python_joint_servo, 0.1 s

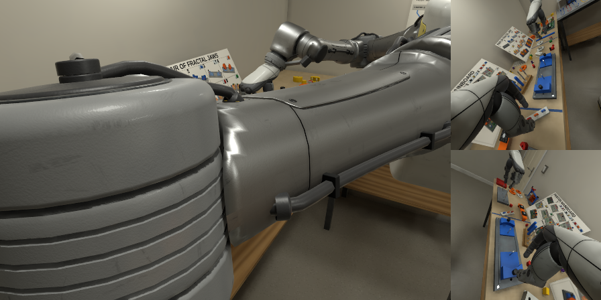R joints 44 62 -47 140 62 -67 27, 503 -137 183, 0 0 -100, 57 82 0, 15, tips 15 28 134, 16 73 135, 7 47 80, -11 44 71. L joints 46 90 -55 137 80 -42 8, 499 274 183, 0 0 -100, -58 82 0, 16, tips 15 -28 134, 16 -73 135, 7 -47 80, -11 -44 71. Torso joints 731. Base. Camera 99 677 533, 47 -76 -45, -85 -53 0
right.servo_j([0.776, 1.086, -0.816, 2.438, 1.075, -1.166, 0.465])
right.gripper.move(0.015)
right.move_thumb(0.015, 0.028, 0.134)
right.move_index(0.016, 0.073, 0.135)
right.move_middle(0.007, 0.047, 0.080)
right.move_ring(-0.011, 0.044, 0.071)
left.servo_j([0.802, 1.564, -0.959, 2.396, 1.393, -0.731, 0.134])
left.gripper.move(0.016)
left.move_thumb(0.015, -0.028, 0.134)
left.move_index(0.016, -0.073, 0.135)
left.move_middle(0.007, -0.047, 0.080)
left.move_ring(-0.011, -0.044, 0.071)
torso.move(0.731)
base.move(0.000, 0.000, 0.000)

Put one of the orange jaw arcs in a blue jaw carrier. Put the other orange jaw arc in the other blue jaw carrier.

right.servo_j([0.772, 1.090, -0.813, 2.433, 1.080, -1.159, 0.457])
right.gripper.move(0.016)
left.servo_j([0.806, 1.557, -0.960, 2.394, 1.389, -0.739, 0.140])
base.move(0.004, -0.008, -0.006)
